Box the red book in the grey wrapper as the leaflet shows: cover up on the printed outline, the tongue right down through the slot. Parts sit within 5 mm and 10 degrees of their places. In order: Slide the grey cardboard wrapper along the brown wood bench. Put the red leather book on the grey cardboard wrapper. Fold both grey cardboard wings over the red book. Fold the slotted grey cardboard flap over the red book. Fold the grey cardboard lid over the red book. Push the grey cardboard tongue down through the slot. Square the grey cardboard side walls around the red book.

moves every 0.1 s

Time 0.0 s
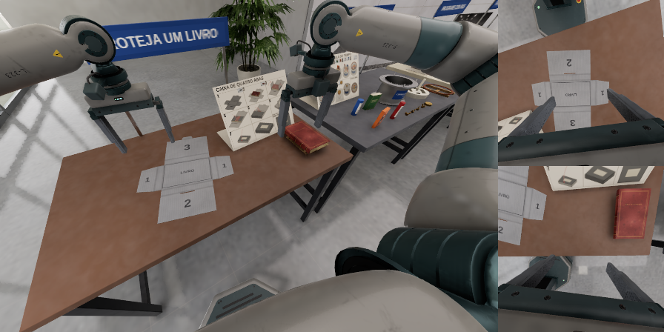C548 R544581364500600500594500535128e623527336 L424585352500600500406500465128e369528288

R499499499 L500499499
R499497498 L499497499
R499491498e498493501 L499492499e501494501
R500483498e498485501 L499483498e501486501
R500474499e498477501 L500474498e501478501
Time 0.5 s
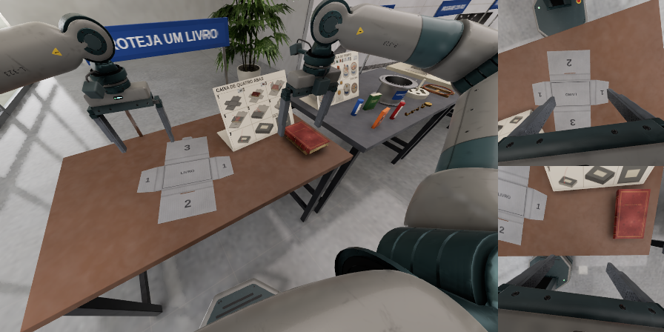C548 R544580364500600500594500535128e623526336 L424585352500600500406500465128e369528288

R500469498e498474502 L500469498e501474501
R500468499e498472502 L500469498e501473502
R499469499e498471502 L499470499e501472501
R499471499e498472502 L499472499e501473501
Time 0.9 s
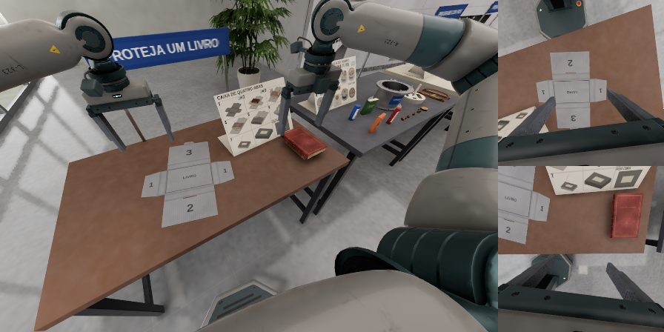C548 R544579364500600500594500535128e622525336 L424584352500600500406500465128e369527288

R499471498e498473502 L499472499e501473501
R500471498e498473502 L500471498e501474501
R500472498e498473502 L500472498e501474501
R500473499e498473501 L500472498e501475501
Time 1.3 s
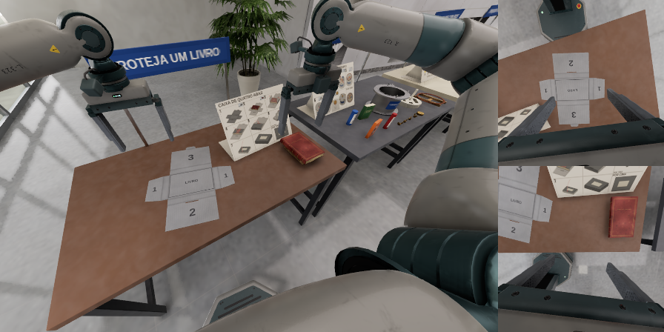C548 R544579364500600500594500535128e622525336 L424584352500600500406500465128e369526288

R499475499e498475502 L499475498e501477501
R499479499e499477502 L499479499e500479502
R499486498e499483502 L499486499e500485502
hold
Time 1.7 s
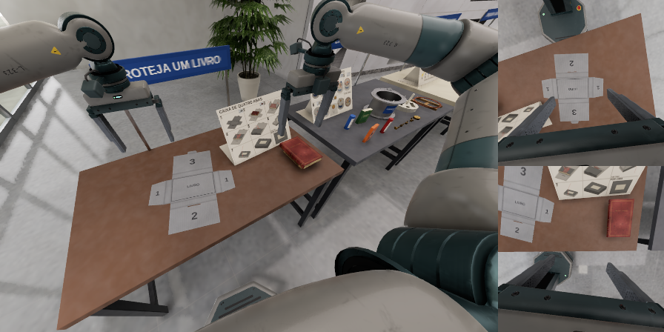C548 R544580364500600500594500535128e623526336 L424585352500600500406500465128e369528288

R500497498
hold
hold
hold
L504511497502501500487
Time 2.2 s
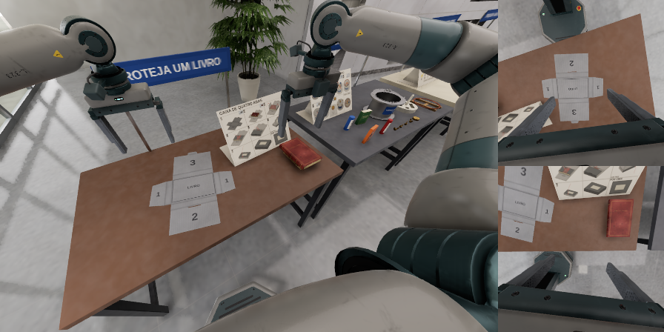C548 R544581364500600500594500535128e623527336 L424585352500600500406500465128e369529288

L508526496503502501466
L512545495505503501500
L515557495506503502479
L518564495507504502500
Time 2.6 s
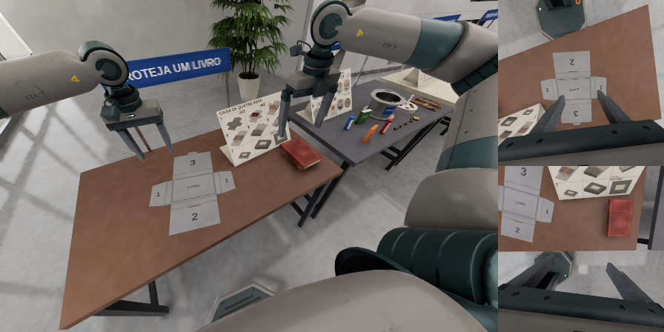C548 R544581364500600500594500535128e623527336 L426595351499600503406500467079e368535288

L519566495507504502480
L519566495508504502500e503535507
L518566494508504502484
L517567494507504501500
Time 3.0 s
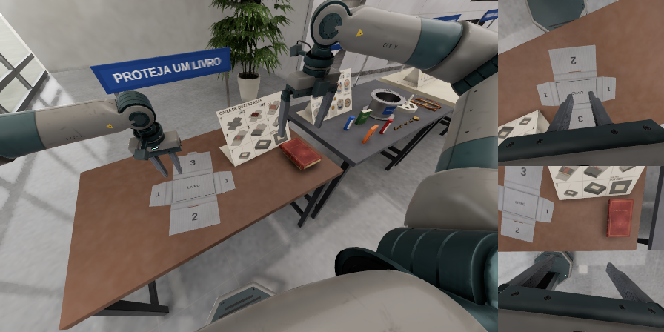C548 R544581364500600500594500535128e623527336 L433617350496599511404500471039e368546291

L515567495506503501493
L512568496505502501500
L509569497504502501497
L506569497
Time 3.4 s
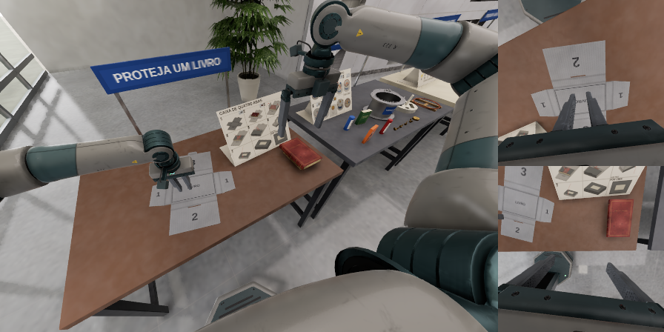C548 R544581364500600500594500535128e623527336 L437640349495598518403500474026e370560292

L504568498502501500500
L502558498
L502545498502501500500
L501527498
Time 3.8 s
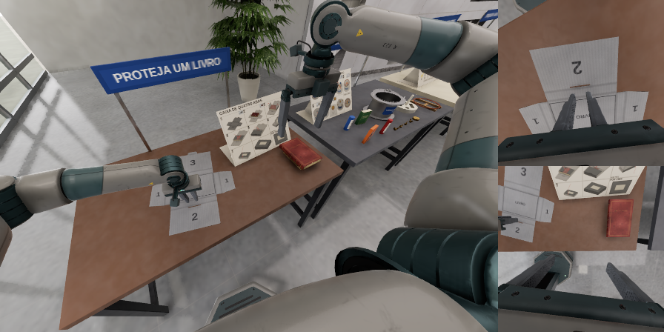C548 R544581364500600500594500535128e623527336 L439661349495598519403500475026e373573292

L501512498501500500497
L500503499
hold
hold
hold
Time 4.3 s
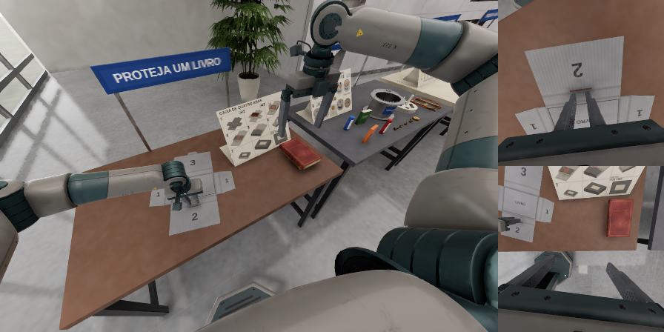C548 R544581364500600500594500535128e623527336 L439666349495598520403500476023e373576292

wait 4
L499498498
hold
hold
hold
L499504501
L499509502
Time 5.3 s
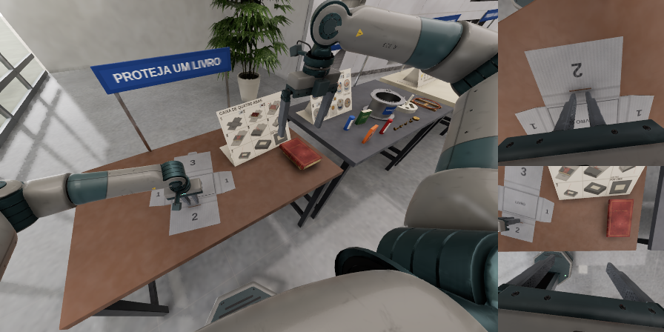C548 R544581364500600500594500535128e623527336 L439666349495598520403500476023e373576292

L499511502
L499510501
L499508499
L500507498
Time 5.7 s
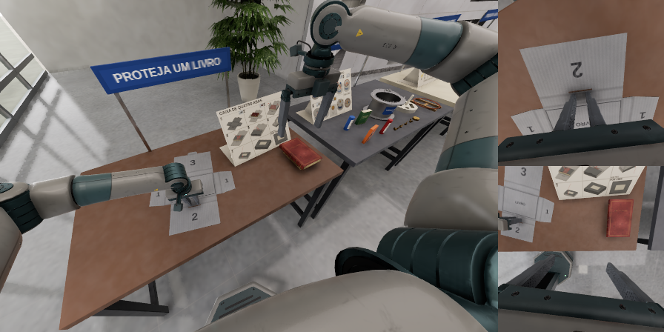C548 R544581364500600500594500535128e623527336 L439670349495598520403500476023e374578292

L504505496
L509505491500499500500
L521505482500496500500
L532505473500494500500
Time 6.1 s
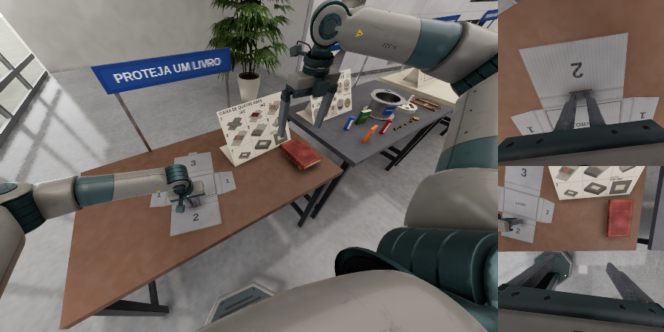C548 R544581364500600500594500535128e623527336 L441670348494598521403500474023e375579293

L541505467499493499500
L544505464499492500500e524515514
L543504464499492500500
L544504463499492500500
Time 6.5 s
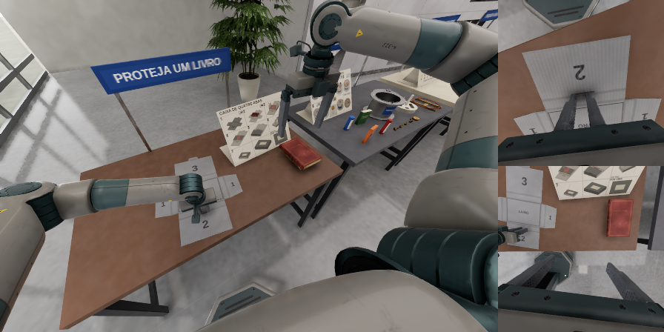C548 R544581364500600500594500535128e623527336 L454670338492598521406500466023e382583297

L544504465499492499500
L544505465499492499500
L544504464499492499500
L542504466499492499500
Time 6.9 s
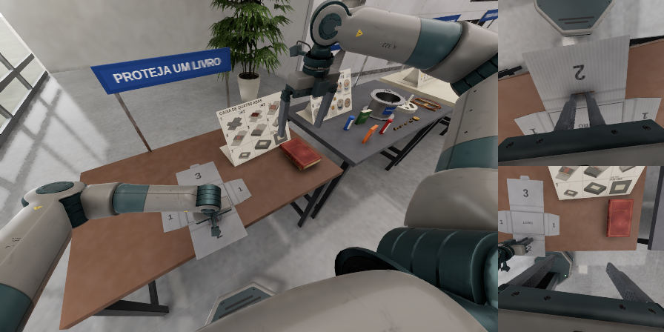C548 R544581364500600500594500535128e622527336 L468670328490597520410500457023e392588301

L535505471499493499500
L525503478499495499500
L515494486
L507481493498499499520
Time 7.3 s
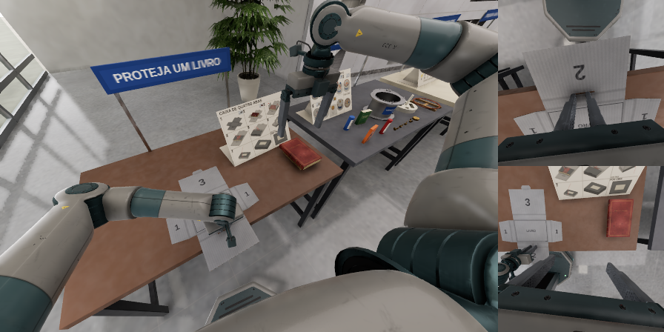C548 R543581364500600500594500535128e622527336 L477670320489598519412500452023e400593303

L501462503496499498500
L498446511494499496537
L496439517490499494500
L495439522488499493518
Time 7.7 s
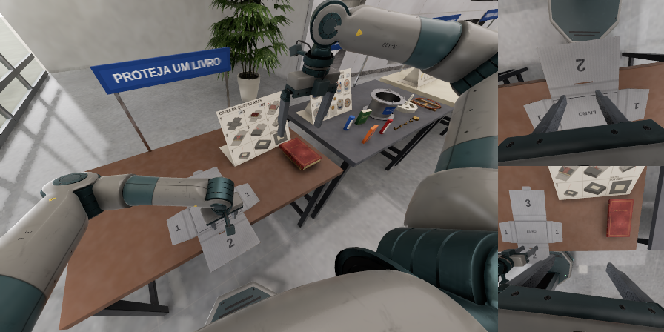C548 R543581364500600500594500535128e622527336 L477656323493599513413500451072e398584306

L494446522488499493500
L495455519490499494500
L497471511
hold
